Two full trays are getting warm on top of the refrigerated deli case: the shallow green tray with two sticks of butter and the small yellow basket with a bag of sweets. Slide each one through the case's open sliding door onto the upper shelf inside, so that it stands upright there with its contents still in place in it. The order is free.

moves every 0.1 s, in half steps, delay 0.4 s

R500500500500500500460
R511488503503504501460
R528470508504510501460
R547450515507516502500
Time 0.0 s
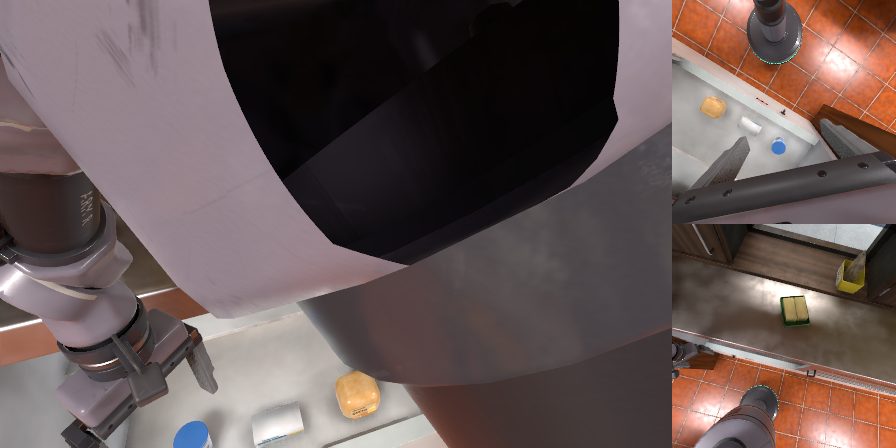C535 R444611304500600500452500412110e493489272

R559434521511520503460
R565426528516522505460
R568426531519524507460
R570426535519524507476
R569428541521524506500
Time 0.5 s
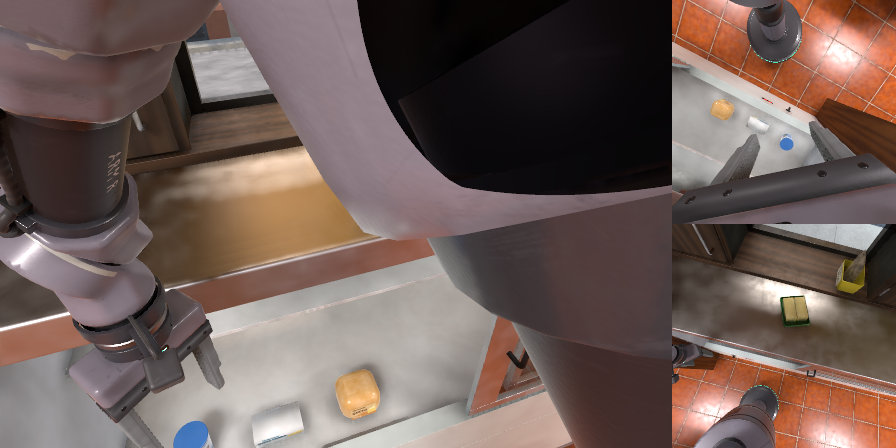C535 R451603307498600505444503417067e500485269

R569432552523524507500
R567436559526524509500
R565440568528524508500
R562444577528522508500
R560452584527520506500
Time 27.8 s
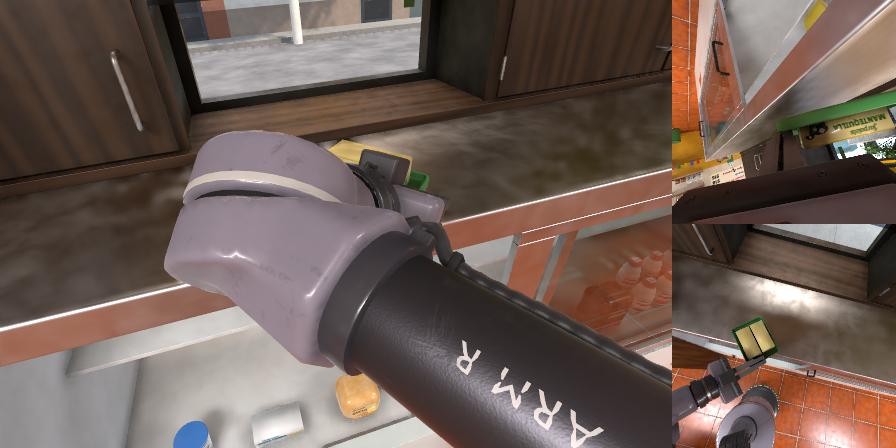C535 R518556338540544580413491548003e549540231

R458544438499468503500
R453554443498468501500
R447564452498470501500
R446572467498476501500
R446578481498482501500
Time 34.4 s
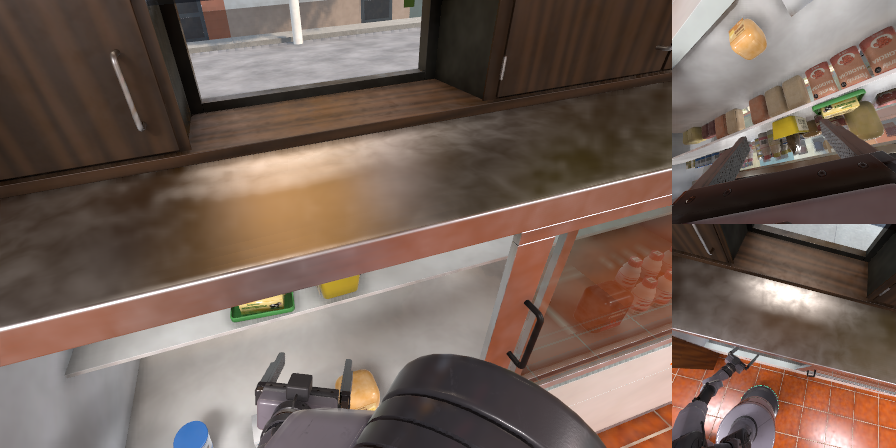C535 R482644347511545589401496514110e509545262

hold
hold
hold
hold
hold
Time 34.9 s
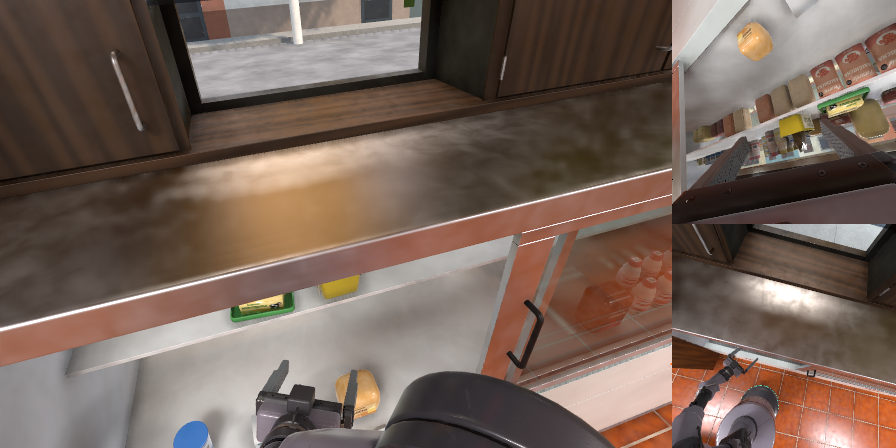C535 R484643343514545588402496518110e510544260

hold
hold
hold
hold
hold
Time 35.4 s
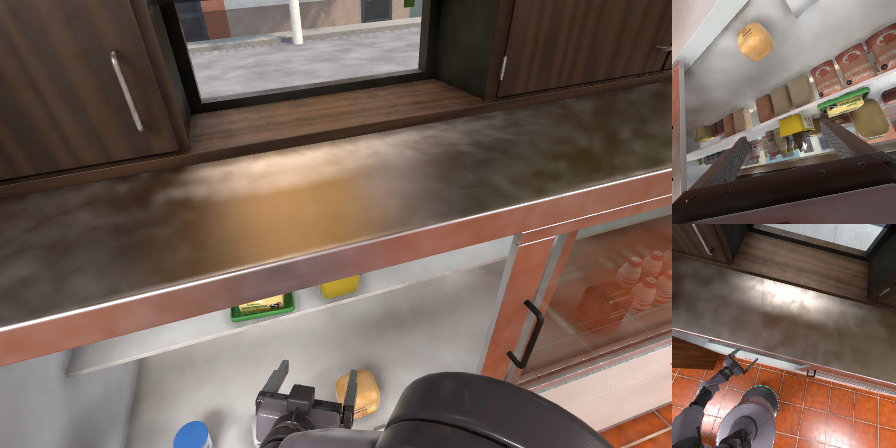C535 R484643343514545588402496518110e510544260

hold
hold
hold
hold
hold
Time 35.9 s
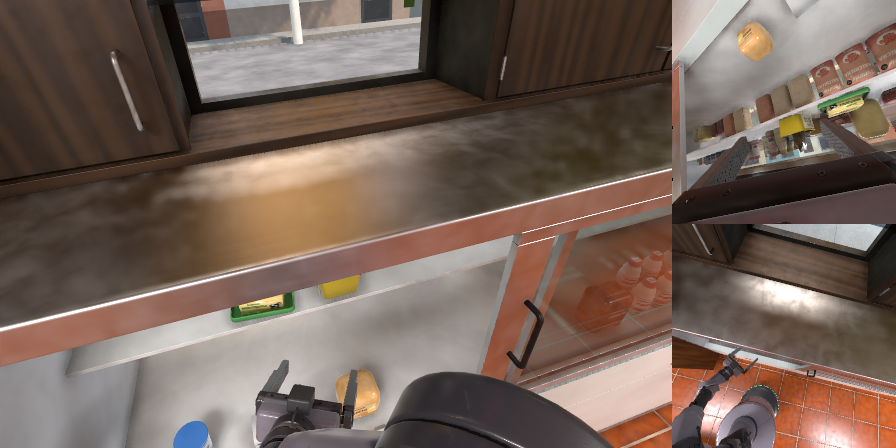C535 R484643343514545588402496518110e510544260

done
